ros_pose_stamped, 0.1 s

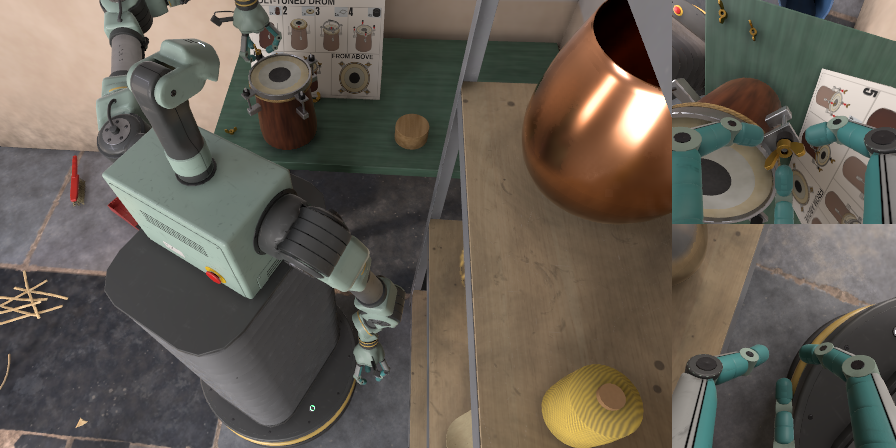R 88 -314 333, -34 -25 -91, -28 95 -15, 36, tips 0 -26 146, 22 13 147, -22 13 147. L 549 328 989, 0 0 -100, 34 94 0, 44, tips 0 30 133, 26 -15 133, -26 -15 133. Base. Camera -249 -478 1839, 43 31 -85, 53 -85 -4
right_pose: {position: {x: 0.0876, y: -0.3143, z: 0.3330}, orientation: {x: 0.125, y: -0.969, z: 0.103, w: 0.187}}
right_gripper: {position: 0.0356}
right_thumb: {thumb_x: 0.0000, thumb_y: -0.0257, thumb_z: 0.1464}
right_index: {index_x: 0.0223, index_y: 0.0129, index_z: 0.1467}
right_middle: {middle_x: -0.0225, middle_y: 0.0129, middle_z: 0.1467}
left_pose: {position: {x: 0.5490, y: 0.3284, z: 0.9893}, orientation: {x: -0.173, y: -0.985, z: 0.002, w: 0.001}}
left_gripper: {position: 0.0441}
left_thumb: {thumb_x: 0.0000, thumb_y: 0.0305, thumb_z: 0.1327}
left_index: {index_x: 0.0258, index_y: -0.0146, index_z: 0.1329}
left_middle: {middle_x: -0.0260, middle_y: -0.0150, middle_z: 0.1331}
base: {forward: 0.0000, left: 0.0000, turn_left: 0.000}

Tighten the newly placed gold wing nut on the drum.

right_pose: {position: {x: 0.0876, y: -0.3143, z: 0.3329}, orientation: {x: 0.125, y: -0.969, z: 0.103, w: 0.187}}
right_gripper: {position: 0.0358}
right_thumb: {thumb_x: 0.0000, thumb_y: -0.0257, thumb_z: 0.1470}
right_index: {index_x: 0.0230, index_y: 0.0130, index_z: 0.1466}
right_middle: {middle_x: -0.0220, middle_y: 0.0130, middle_z: 0.1466}
left_pose: {position: {x: 0.5495, y: 0.3278, z: 0.9887}, orientation: {x: 0.031, y: -1.000, z: 0.003, w: 0.001}}
left_gripper: {position: 0.0440}
left_thumb: {thumb_x: 0.0000, thumb_y: 0.0303, thumb_z: 0.1327}
left_index: {index_x: 0.0265, index_y: -0.0143, index_z: 0.1328}
left_middle: {middle_x: -0.0259, middle_y: -0.0150, middle_z: 0.1331}
base: {forward: 0.0000, left: -0.0001, turn_left: 0.000}
